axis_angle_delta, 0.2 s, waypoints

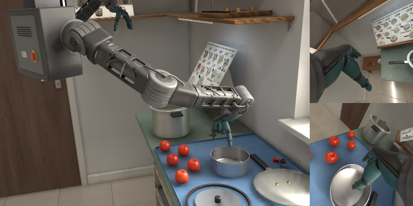R 453 -533 127, -5 -8 -100, 26 96 -9, 60, tips 15 -4 124, 15 97 125, 7 44 74, -10 40 66. L 579 264 562, 0 0 -100, -100 0 0, 96, tips 15 12 123, 21 -106 124, 4 -106 125, -13 -107 122. Base. Camera -531 -1239 687, 63 71 -31, 74 -67 -6

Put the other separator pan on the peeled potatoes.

right position: -0.6 -3.0 -1.7; rotation: -0.76 -0.65 -0.03 1.4; thumb: 0.0 0.0 0.0; index: 0.0 0.0 0.0; middle: 0.0 0.0 0.0; ring: 0.0 0.0 0.0
left position: 0.0 0.0 0.0
base: 0.0 0.0 0.0
